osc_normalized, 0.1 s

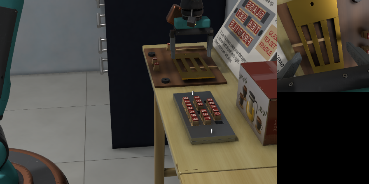R 682 323 57, 1 -5 -100, -98 -17 0, 110. Camera 613 -1014 606, -7 88 -46, 100 7 -2

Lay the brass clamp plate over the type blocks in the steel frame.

[0.000, 0.000, -0.026, 0.000, 0.000, 0.000, -1.00]
